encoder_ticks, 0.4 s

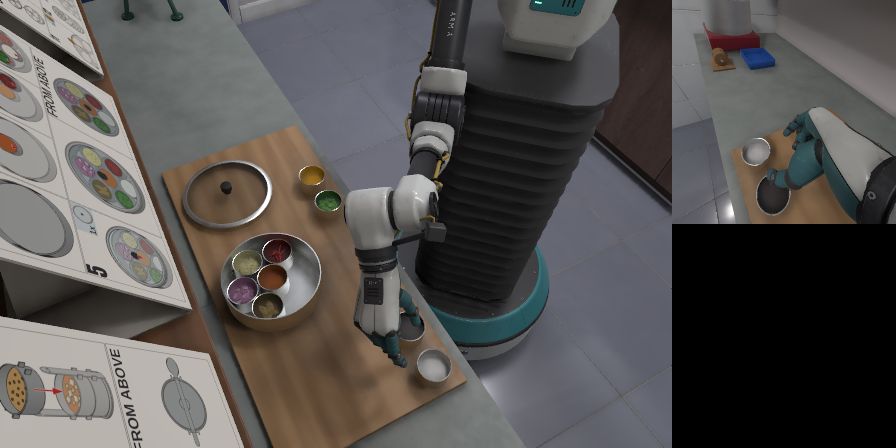R joints 37 -4 75 17 -71 14, 645 -110 101, 2 46 -89, 100 -5 0, 39, tips 15 9 124, 15 84 125, 6 44 74, -10 40 66, -21 39 60. Torso joints 369. Base. Camera 1003 -101 886, -56 -20 -80, -31 95 -2
2468,2000,2906,2237,1242,2203,39,15,9,124,15,84,125,6,44,74,-10,40,66,-21,39,60,369,0,0,2048

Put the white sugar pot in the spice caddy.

2505,1961,2818,2270,1258,2112,39,15,9,124,15,84,125,6,44,73,-10,40,66,-21,39,60,369,0,0,2048
